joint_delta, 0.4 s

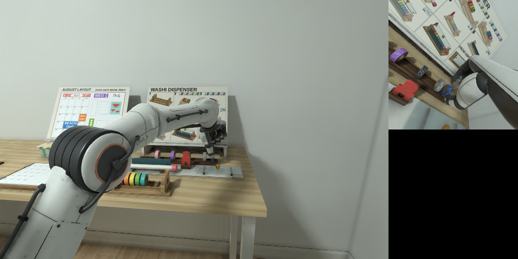R joints 19 31 61 6 42 -45, 856 -214 844, 27 -17 -95, 96 7 26, 30, tips 21 31 177, 21 102 178, 9 62 105, -14 57 94, -30 56 84. Torso joints 171. Base. Camera -17 -298 1169, 95 18 -25, 18 -98 -1

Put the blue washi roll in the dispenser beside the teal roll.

R501498535527462491499t500500500i500499500m500500500r500500500l500500500 B500500500
